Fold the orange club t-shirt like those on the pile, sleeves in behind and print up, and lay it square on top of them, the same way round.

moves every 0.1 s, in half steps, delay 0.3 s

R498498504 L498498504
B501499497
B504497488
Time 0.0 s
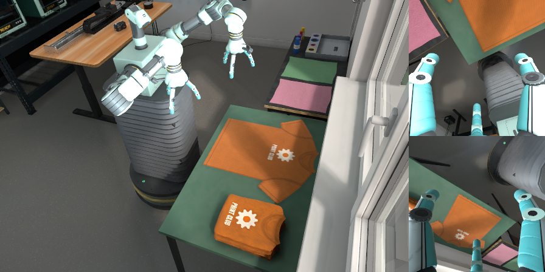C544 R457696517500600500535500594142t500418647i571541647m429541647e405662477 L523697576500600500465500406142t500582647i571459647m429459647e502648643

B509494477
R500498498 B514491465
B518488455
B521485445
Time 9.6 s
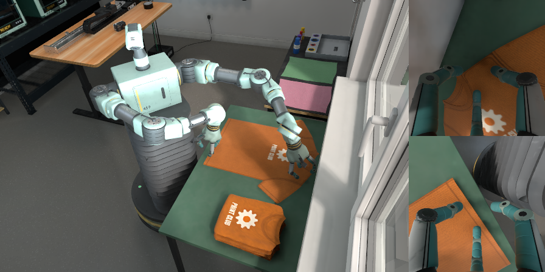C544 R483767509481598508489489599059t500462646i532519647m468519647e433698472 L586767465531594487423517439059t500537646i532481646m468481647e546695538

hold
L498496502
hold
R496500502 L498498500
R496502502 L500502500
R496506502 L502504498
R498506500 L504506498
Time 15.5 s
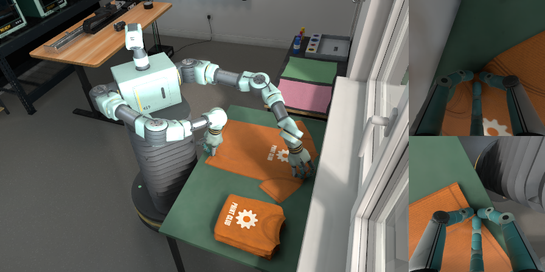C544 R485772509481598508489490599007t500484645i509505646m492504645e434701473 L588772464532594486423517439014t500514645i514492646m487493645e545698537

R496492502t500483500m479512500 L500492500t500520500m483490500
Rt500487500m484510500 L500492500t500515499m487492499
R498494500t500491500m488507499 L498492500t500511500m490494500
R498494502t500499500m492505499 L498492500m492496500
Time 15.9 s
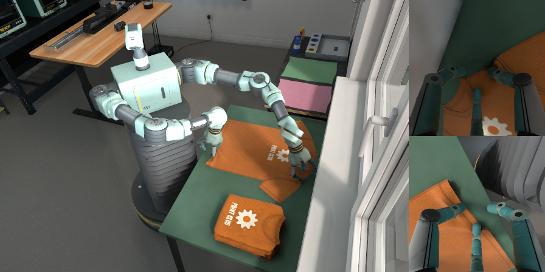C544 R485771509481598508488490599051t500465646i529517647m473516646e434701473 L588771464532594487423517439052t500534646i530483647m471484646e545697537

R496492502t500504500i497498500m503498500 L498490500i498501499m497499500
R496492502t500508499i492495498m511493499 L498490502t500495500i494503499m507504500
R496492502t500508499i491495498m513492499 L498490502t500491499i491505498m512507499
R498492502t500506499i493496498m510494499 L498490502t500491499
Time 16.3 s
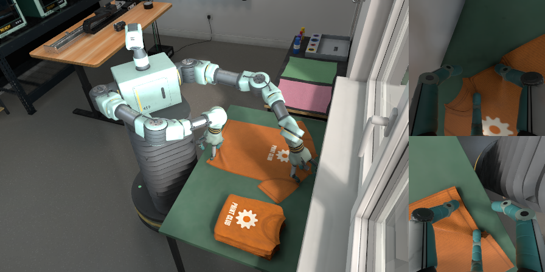C544 R485770509481598508489490599071t500456646i534520646m459524646e434700473 L588770464532594487423517439071t500546646i534481647m460477646e545697537

Rt500498501i507504502m497502502 Lt500493499i493504498m509505498
Rt500496501i509505502m494504502 L500492500t500502501i508495502m496497501
R496498502
hold
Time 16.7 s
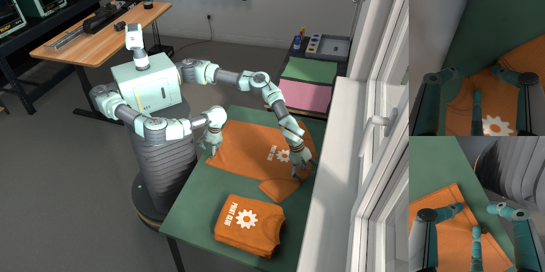C544 R484769509481598508489490599049t500465645i526515644m472516645e434699473 L589769464532594487423517439051t500537645i526485645m471483645e545696537

L498498502
hold
L498498502
R496502502 L498500502
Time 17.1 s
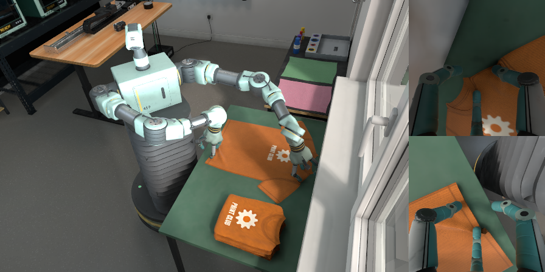C544 R484769509481598508489490599063t500461646i534520646m466520647e434699472 L589769464532594487423517439063t500540646i534480647m466480646e545696536

R496506502 L498504502
R498508500 L498506502
R498508500 L496506502
R498506500 L496504502
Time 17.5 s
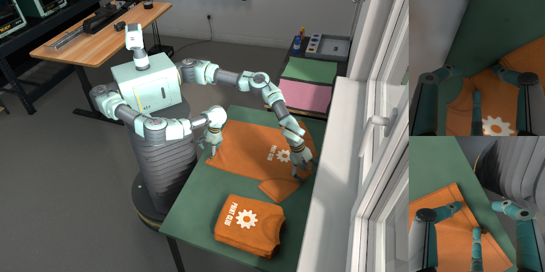C544 R484770509481598508489490599063t500460646i534520646m465520647e434699472 L589769464532594487423517439064t500540646i534480647m466480646e545697536

L496504502
R496504500
hold
hold
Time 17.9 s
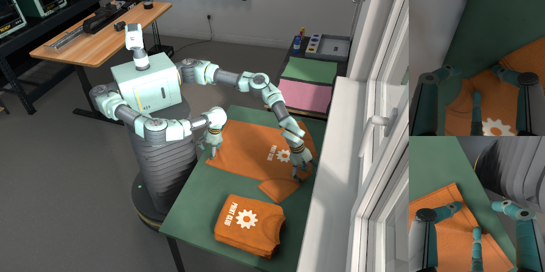C544 R484771509481598508488489599063t500460646i534520646m466520646e434700473 L589771464532594486423517439063t500540646i534480647m466480646e545698536

Rt500499500m499499500 Lm499501501
R496502502m498499500 L498500502t500501501
R496496502 L498494502m498501501
R498488500m498499501 L498488502m498501500
R502484502 L494484502
R506484504 L488484501t500499500i499501500m501501500
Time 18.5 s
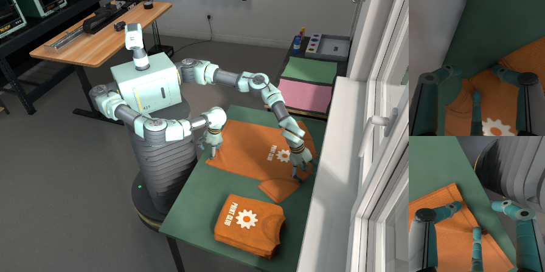C544 R484771509481598508489489599063t500460646i534520646m466520646e434701472 L589770464532594486423517439063t500540647i534480647m466480647e544698535

R508490507t500504499i495497499m505498499 L480488499500500500500t500495499i494504499m507503499
R510494505t500507499i491495498m510495498 L478492496t500491498i490506498m511505498
R510500505t500501500i498499500m503500500 L480498495t500499500i500500499m501500500
R508502505t500499501i502501501m499501501 L484500497i504498501
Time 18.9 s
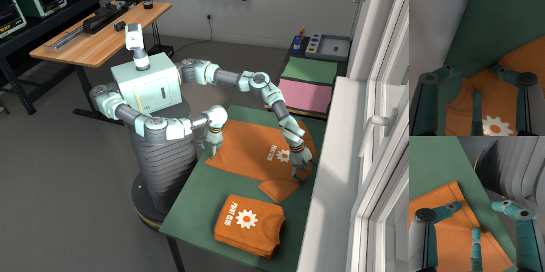C544 R485769509481598508489490599064t500460646i534520646m464519647e434699473 L588769463532594487423517439063t500540647i534480647m465481647e545697536

R504508502 L490506499i505497501
R500510502m498501500 L494508502
R498510500 L496508502
R496508500 L498506502
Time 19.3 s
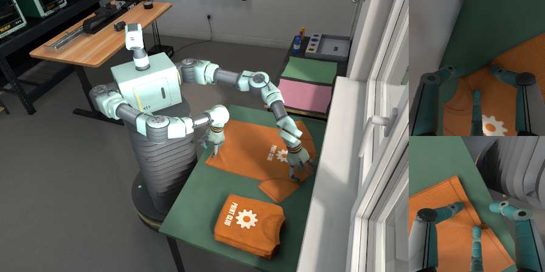C544 R487770510481598508489489599057t500463646i531518646m469518647e436699475 L586769462531594487423517439057t500537647i532482646m469482646e544696536

L498504502t500501500
hold
Rt500499500 Lt500502500m499500500
Rm498501501
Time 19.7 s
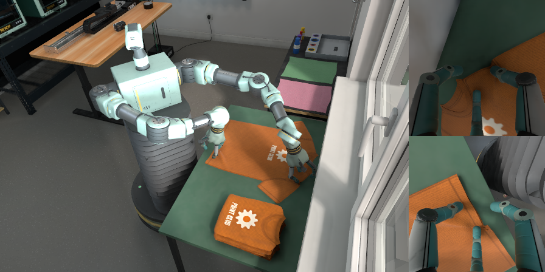C544 R487771510481598508489490599058t500463647i532518647m468518646e436700475 L585770462531594486423517439058t500537646i533481647m468481647e544697535

hold
Rm499500501
R498504502t500503500i495497499m504498500 L496504504t500497500i495503499m505503499
Rt500507499i491495498m508495499 L494504504t500494499i491505498m509506498
R498506500i491495498 Lt500494499i491505498
R498504500t500506499i493496498m507495498 L496504506t500495499i493504498m507504498
R500502500t500505499i494497499m505496499 Lt500495500i495503499m505503499
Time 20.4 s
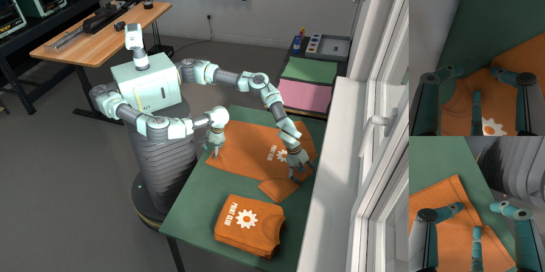C544 R488771510481598508489490599054t500464646i530517646m470518646e436701475 L585771462531594486423517439054t500535646i530482646m470482646e544697535

Rm504497499 Li496502499m504502499
Rt500502500i498499500m502499500 L496500504i497502500m503502500
Rt500501501i501500501m500500501 Li499500501m501500501
Rt500499501i502501501m498501501 Lt500501501i501499501m499500501
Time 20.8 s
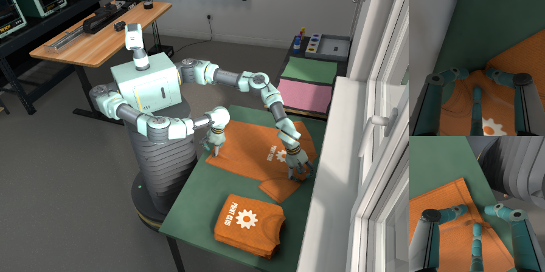C544 R488772510481598508489490599035t500472645i521512644m478513644e437701476 L585771463531594486423517439035t500527644i522487644m478487644e545697536

Ri502501501m498501501 Li502499501m498499501
Rt500499501m498501501 Li502499501m498499501
Rt500498501i502501501 Lt500502501
Rm497501501 Li502499501m498499501
Rt500498501m497501502
R498502500 Lt500502502
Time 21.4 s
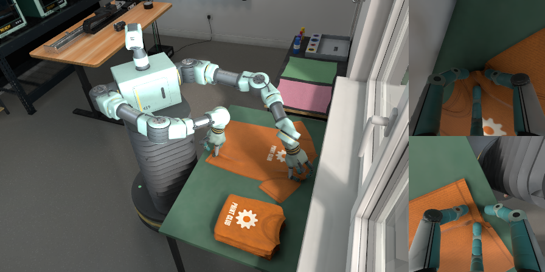C544 R488772510481598508489490599036t500473645i523513646m478513645e437701476 L584771463531594486423517439036t500526645i523487646m478487646e545697536

R500504498i501501500 L496504506t500503502m498499501
R502506496t500497501 L494506506m499499500
R502506496t500501500i496498499m501498500 L493508508m498499501
R502506498t500504499i492495497m505496498 L494508506t500503501
R502506498 Lt500499500i496502499m503502499
Ri495497499m504496499 L494508506t500496499i492505497m507505497
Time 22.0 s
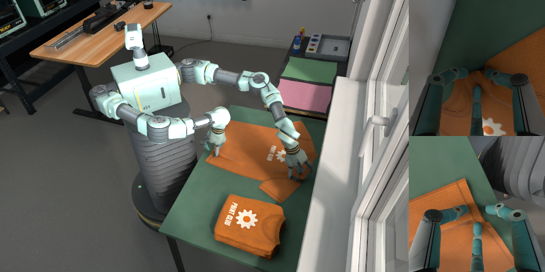C544 R489772509481598508489490599036t500474645i523514646m479514645e437701476 L584771463532594486423517439036t500525645i523486646m478487646e545697536

R500504500500500500500t500501501i497498500
Rt500501501m502498500 L496506506t500498500i495503498m505504499
R500504500t500501501i498499500m502498500 Lt500499501i497502500
Rt500501501i497499500m502498500 L496504506t500499501i498501500m502501500
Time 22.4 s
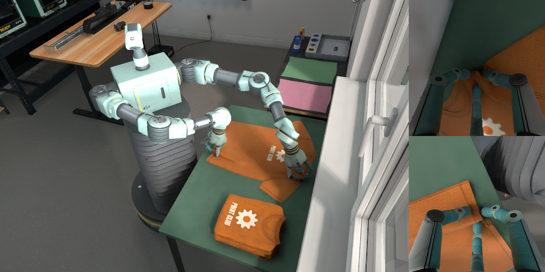C544 R489772509481598508489490599022t500479643i516509644m485510643e437701477 L583772463531594486423517439026t500521644i518489644m482489644e545697537

Ri497499499 Lt500499501i498501500m502501500
R498502502t500500501i497498499m502498500 Lt500499501i497501500m503502500
Rt500500501
Ri499499500 Lt500500501i498501500
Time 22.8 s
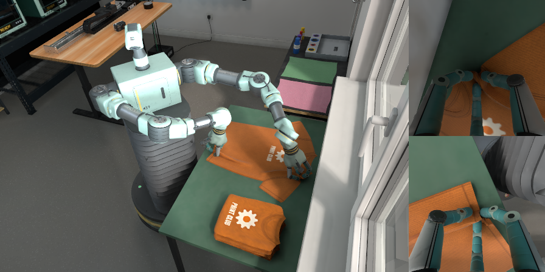C544 R490773509481598508489490599016t500482643i513508644m487508643e438701477 L583772463531594486423517439018t500517643i514492644m486491644e545697537

Ri500500501m499500501 Lt500501502i500500501m500500501
Rt500498502i502501502m498501502 Lt500502502i502500501m498500501
Rt500497502i502501502m497501502 Lt500503502i502499501m498499501
Ri502501501 Li502499501m498499501
Rt500497502i502501501m497501502
Lm498499501
Rt500500501i497498499m500499500 Lt500504502i501499501
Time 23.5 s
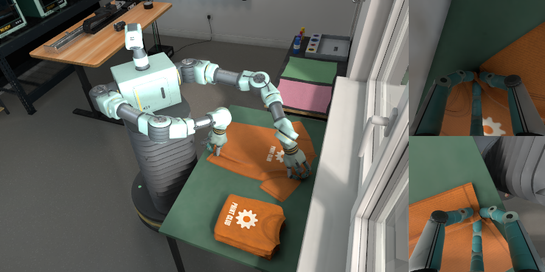C544 R490772509481598508489490599015t500483644i514508645m488507644e438701477 L583772464531594486423517439015t500515644i514492645m487492645e545697537

R498504500t500501500i496498498m501499499 Lt500503502m498499502
Rt500502500i494497498m503498499 L498504504i499501500m500500501
R500504500t500502500i496497498 Lt500499500i494504497m504503498
Rm503498499 Lt500498500i493504497m505504498
Ri497498499 Lt500498500
Rt500500501m502498500 Lt500499500m503502499
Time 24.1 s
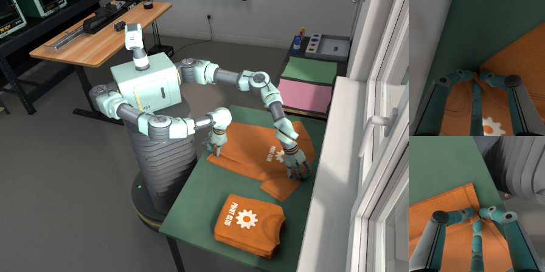C544 R490772509481598508489490599011t500485644i511506644m489507643e438701477 L583772464531594486423517439016t500515644i515491646m487492645e545697537

Lt500499500i498501499m503502499
Rt500501501 L498502504
Rt500501500i497498499m503497499
R498502502 Li498501500
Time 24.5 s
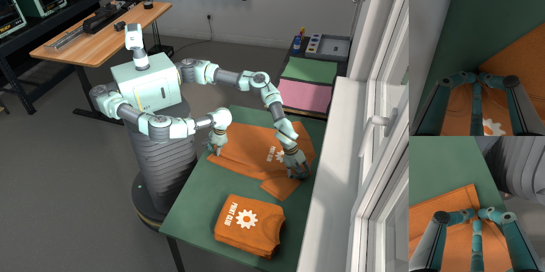C544 R490773509481598508489490599007t500487644i509505644m491506644e438701477 L583772464531594486423517439005t500511643i508495643m491495643e545697537

Rt500502500i496498499 L498500504
R498500502i496498498
L498498504t500499501
R496498500i495498498m504497499 Li498501499m502502499
Rt500502499m504497498
L500498504t500499500i497502499m503502499
Rt500503499i495497498
Lt500498500m503503499
hold
Lm503503498
Lt500497499i496503498m504503498
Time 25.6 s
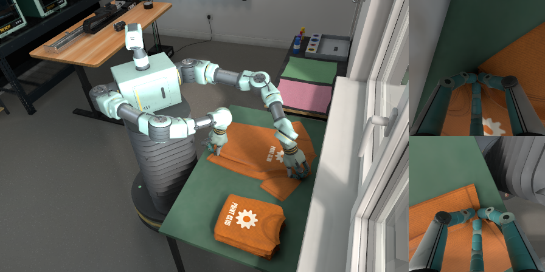C544 R490772509481598508489490599005t500488645i509504645m492505644e438701477 L582772464531594487423517439003t500510644i507495644m493495644e545697537

Rt500507497i490495494m509494495 Lt500493497i492506495m509506495
R498498502t500514493i482490488m517490489 L498498502t500487493i484510489m516510489
Rt500517490i478488483m521487484 L498496502t500483490i479513484m520513484
R498496502m521487484
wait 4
L498496502
hold
R496496502 L498494504
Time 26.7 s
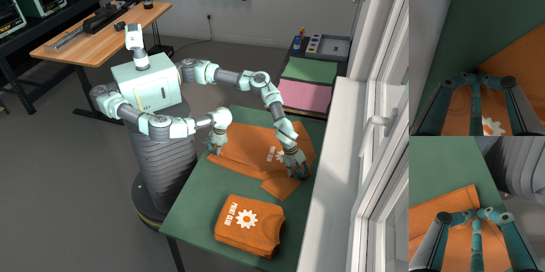C544 R490772509481598508489490599003t500489644i508503644m492505644e438701477 L582772464531594487423517439000t500509644i506495644m495495643e545697537

R496492502 L496490504
R494486502 L494486504
R494482502 L494482504
R492480503 L492478503
R492478503 L492476503
R492478503 L492476503
